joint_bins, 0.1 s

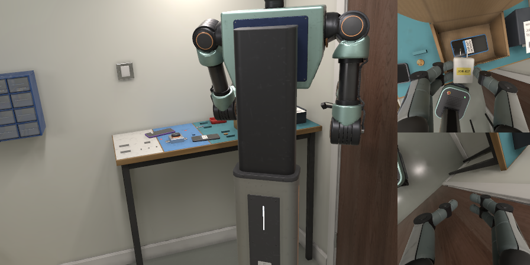R joints -15 0 124 8 -79 -2, 443 -208 91, 49 14 -86, 87 0 50, 22, tips 0 -20 146, 12 19 147, -12 19 147. L joints 15 -3 104 -1 -98 110, 559 206 145, 37 -4 -93, 31 -94 16, 34, tips 0 25 145, 12 -26 147, -12 -26 146. Torso joints 837. Base. Camera -1236 -225 639, 88 35 -32, 35 -93 -8

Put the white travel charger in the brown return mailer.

128 128 128 128 128 128 45 128 128 128 128 128 128 128 128 128 128 128 128 128 128 128 38 128 128 128 128 128 128 128 128 128 128 128 126 127
